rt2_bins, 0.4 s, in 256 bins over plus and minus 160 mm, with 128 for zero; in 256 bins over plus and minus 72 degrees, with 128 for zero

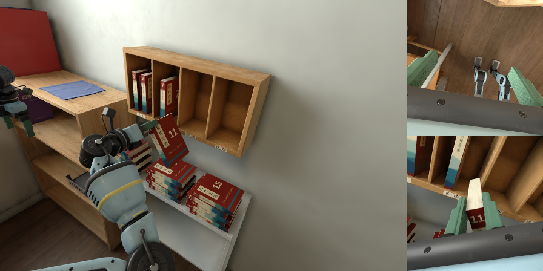R 627 -279 350, 99 -14 -2, -10 -81 57, 24. L 505 249 221, 0 0 -100, 0 -100 0, 110. Base. Camera 128 -628 685, 82 25 -52, 36 -93 12

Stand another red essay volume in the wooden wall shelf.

0 123 97 202 178 122 125 255 128 128 128 128 128 128 0 128 128 128
